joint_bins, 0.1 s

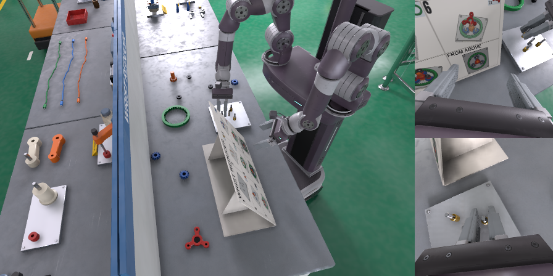R joints 22 9 70 95 97 43 8, 381 -155 40, 40 57 -72, 82 -57 0, 20. L joints 8 -5 59 119 115 42 8, 357 93 112, 44 -56 -71, -78 -62 1, 94. Torso joints 690. Base. Camera 873 603 974, -30 -56 -77, -85 52 -4

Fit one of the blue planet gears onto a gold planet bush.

128 123 124 134 125 128 132 53 128 128 128 128 128 128 128 255 128 128 128 128
